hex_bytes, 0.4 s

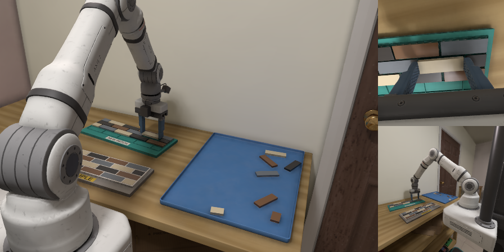R -118 512 1045, 0 100 0, 88 0 -48, 70. Base. Camera 549, 2 42 91, 100 -4 0

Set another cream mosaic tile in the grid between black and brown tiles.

7FC7FF84B8007FE81E745800800800
